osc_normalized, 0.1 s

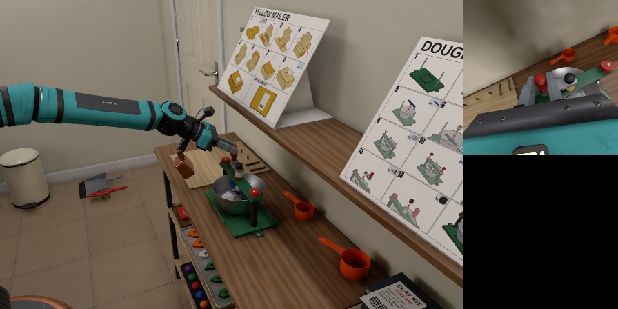R 847 146 198, 84 -14 -52, -17 -99 0, 23. Base. Camera 557 -900 722, 23 86 -45, 96 -27 -2

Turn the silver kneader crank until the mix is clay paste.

[0.091, -0.089, -0.004, 0.000, 0.000, 0.000, 0.69, 0.000, 0.000, 0.000]
